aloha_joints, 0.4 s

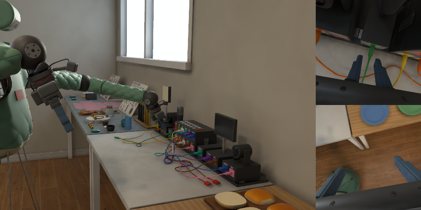R joints 102 116 -79 144 -83 83 -162, 395 -525 352, 41 8 -91, 20 -98 0, 110. L joints 73 60 -83 99 60 -69 58, 857 433 84, 40 9 -91, 25 -97 1, 26. Torso joints 635. Base. Camera 498 -1392 549, 17 97 -17, 99 -17 2
[1.266, 1.054, -1.441, 1.728, 1.042, -1.204, 1.012, 0.24, 1.781, 2.020, -1.383, 2.510, -1.453, 1.446, -2.835, 1.00, 0.635, 0.000, 0.000, 0.000]

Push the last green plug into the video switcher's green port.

[1.259, 1.122, -1.439, 1.888, 0.962, -1.462, 1.604, 0.24, 1.782, 2.016, -1.380, 2.507, -1.450, 1.450, -2.833, 1.00, 0.633, 0.000, 0.000, 0.000]
